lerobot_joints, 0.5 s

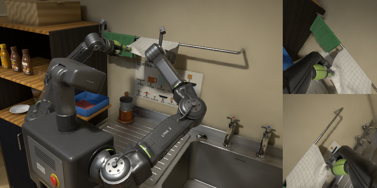R joints 113 15 -70 78 -127 73 -37, 618 47 534, 57 78 -26, 75 -62 -23, 0, tips 14 42 125, 22 51 126, 6 45 63, -10 43 56, -22 42 51. L joints 104 48 -53 98 53 -88 134, 583 247 537, 79 -56 -26, -51 -83 24, 0, tips 15 -41 126, 19 -53 126, 7 -45 63, -10 -43 56, -22 -42 51. Torso joints 462. Base. Camera -361 -606 832, 72 57 -40, 64 -77 4
{"right_j1.pos": 112.8, "right_j2.pos": 14.5, "right_j3.pos": -70.1, "right_j4.pos": 78.4, "right_j5.pos": -126.6, "right_j6.pos": 73.1, "right_j7.pos": -37.4, "right_grip.pos": 0, "right_thumb_x.pos": 13.9, "right_thumb_y.pos": 41.9, "right_thumb_z.pos": 124.8, "right_index_x.pos": 21.9, "right_index_y.pos": 50.6, "right_index_z.pos": 125.8, "right_middle_x.pos": 6.3, "right_middle_y.pos": 44.7, "right_middle_z.pos": 62.7, "right_ring_x.pos": -10.0, "right_ring_y.pos": 43.4, "right_ring_z.pos": 55.8, "right_little_x.pos": -21.8, "right_little_y.pos": 41.7, "right_little_z.pos": 51.0, "left_j1.pos": 104.1, "left_j2.pos": 47.6, "left_j3.pos": -53.3, "left_j4.pos": 98.4, "left_j5.pos": 52.7, "left_j6.pos": -88.0, "left_j7.pos": 133.5, "left_grip.pos": 0, "left_thumb_x.pos": 15.1, "left_thumb_y.pos": -40.7, "left_thumb_z.pos": 126.1, "left_index_x.pos": 18.6, "left_index_y.pos": -52.8, "left_index_z.pos": 126.2, "left_middle_x.pos": 6.5, "left_middle_y.pos": -45.0, "left_middle_z.pos": 62.6, "left_ring_x.pos": -10.4, "left_ring_y.pos": -43.2, "left_ring_z.pos": 55.6, "left_little_x.pos": -22.0, "left_little_y.pos": -41.8, "left_little_z.pos": 51.1, "t1.pos": 462.4, "forward.pos": 0.0, "left.pos": 0.0, "turn_left.pos": 0.0}

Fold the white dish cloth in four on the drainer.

{"right_j1.pos": 117.0, "right_j2.pos": 18.9, "right_j3.pos": -66.5, "right_j4.pos": 86.4, "right_j5.pos": -118.9, "right_j6.pos": 82.7, "right_j7.pos": -36.1, "right_grip.pos": 0, "right_thumb_x.pos": 16.9, "right_thumb_y.pos": 57.8, "right_thumb_z.pos": 118.9, "right_index_x.pos": 19.7, "right_index_y.pos": 35.4, "right_index_z.pos": 119.3, "right_middle_x.pos": 6.4, "right_middle_y.pos": 44.4, "right_middle_z.pos": 63.4, "right_ring_x.pos": -10.2, "right_ring_y.pos": 43.7, "right_ring_z.pos": 55.6, "right_little_x.pos": -21.2, "right_little_y.pos": 41.0, "right_little_z.pos": 51.3, "left_j1.pos": 109.9, "left_j2.pos": 45.8, "left_j3.pos": -50.4, "left_j4.pos": 102.9, "left_j5.pos": 58.9, "left_j6.pos": -100.7, "left_j7.pos": 137.1, "left_grip.pos": 0, "left_thumb_x.pos": 16.1, "left_thumb_y.pos": -63.2, "left_thumb_z.pos": 118.3, "left_index_x.pos": 19.7, "left_index_y.pos": -32.6, "left_index_z.pos": 117.2, "left_middle_x.pos": 6.5, "left_middle_y.pos": -44.6, "left_middle_z.pos": 62.7, "left_ring_x.pos": -10.6, "left_ring_y.pos": -43.5, "left_ring_z.pos": 55.3, "left_little_x.pos": -21.3, "left_little_y.pos": -41.0, "left_little_z.pos": 51.5, "t1.pos": 463.2, "forward.pos": -0.1, "left.pos": 0.1, "turn_left.pos": 0.0}
